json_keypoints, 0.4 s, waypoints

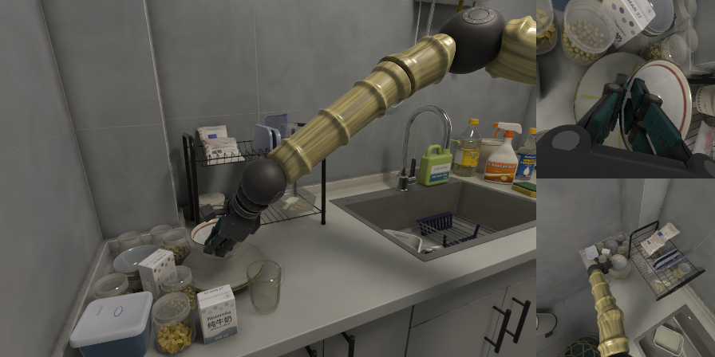R 982 -2 127, 62 2 -79, 52 -76 39, 8. Camera 572 384 469, 52 -79 -31, -84 -54 -4
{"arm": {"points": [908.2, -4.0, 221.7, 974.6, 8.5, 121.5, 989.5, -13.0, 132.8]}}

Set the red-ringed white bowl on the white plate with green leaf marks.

{"arm": {"points": [908.1, -1.2, 219.3, 977.5, 8.0, 121.3, 987.9, -7.1, 129.3]}}
